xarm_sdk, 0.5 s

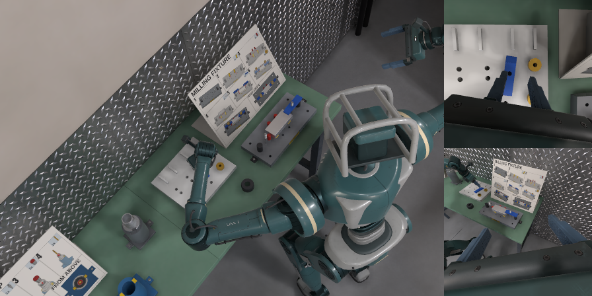R 316 -352 401, 61 60 -52, 77 -60 21, 110. L 495 336 87, 38 2 -92, 7 -100 1, 40. Base. Camera -376 571 1721, 46 -18 -87, -53 -84 -11
right.set_servo_cartesian([316.4, -351.9, 401.4, 158.2, -56.2, 70.3])
right.set_gripper_position(850)
left.set_servo_cartesian([495.3, 336.0, 87.4, 179.7, -22.6, 4.2])
left.set_gripper_position(308)
base.move(0.0, 0.0, 0.0)

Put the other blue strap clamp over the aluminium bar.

right.set_servo_cartesian([316.7, -352.0, 401.0, 158.2, -56.2, 70.2])
left.set_servo_cartesian([494.5, 352.6, 62.5, 180.0, -22.2, 8.5])
base.move(-0.2, 0.1, 0.0)
